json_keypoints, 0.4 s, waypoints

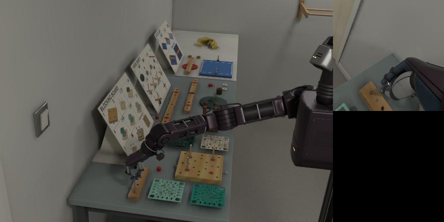R 679 44 91, 0 0 -100, 97 26 0, 0, tips 12 32 104, 20 45 105, 5 44 105, -8 34 53, -18 33 48. Base. Camera 380 1260 991, 14 -89 -44, -99 -16 3
{"arm": {"points": [679.4, 43.4, 210.5, 669.8, 40.9, 90.5, 689.1, 46.1, 90.5], "thumb": [12.5, 32.0, 104.3], "index": [20.2, 45.2, 105.3], "middle": [4.9, 43.8, 105.2], "ring": [-8.5, 33.7, 53.3], "little": [-17.9, 32.7, 48.3]}, "base": [0.0, 0.0, 0.000]}

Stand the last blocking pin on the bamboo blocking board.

{"arm": {"points": [649.9, 25.2, 258.3, 641.0, 21.1, 138.3, 659.5, 28.7, 138.3], "thumb": [13.5, 37.8, 103.6], "index": [19.0, 40.7, 104.5], "middle": [5.4, 40.2, 104.5], "ring": [-8.5, 34.6, 51.2], "little": [-18.1, 34.0, 46.2]}}
